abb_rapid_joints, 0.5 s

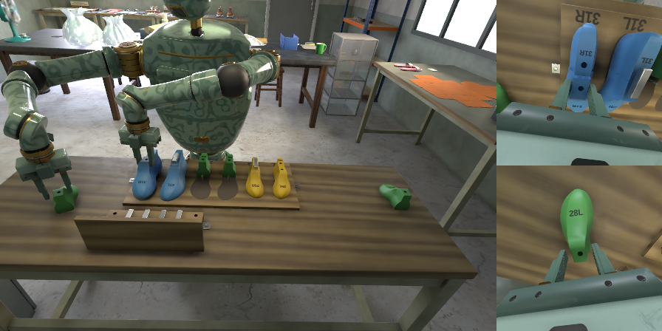R joints 96 63 -90 98 -126 100 -27, 525 -362 66, 0 0 -100, -54 84 0, 46. L joints 112 -16 -105 85 125 -88 118, 388 -150 85, 0 0 -100, 11 99 0, 32. Torso joints 209. Base. Camera 1116 157 590, -82 3 -57, 1 100 5
T_ROB_R: MoveAbsJ [96.3,62.5,-90.5,98.1,-125.6,100.1,-27.4], vmax, fine, tool0;
T_ROB_R: g_MoveTo 46.0;
T_ROB_L: MoveAbsJ [111.9,-15.7,-104.5,84.8,125.1,-88.4,118.0], vmax, fine, tool0;
T_ROB_L: g_MoveTo 31.6;
Set_torso [208.7];
Set_base [0.0,0.0,0.0];

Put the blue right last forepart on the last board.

T_ROB_R: MoveAbsJ [95.2,62.3,-90.5,97.6,-125.6,98.9,-27.0], vmax, fine, tool0;
T_ROB_L: MoveAbsJ [110.9,-15.9,-105.3,84.7,123.7,-87.6,117.9], vmax, fine, tool0;
T_ROB_L: g_MoveTo 21.4;
Set_base [0.0,0.1,0.0];
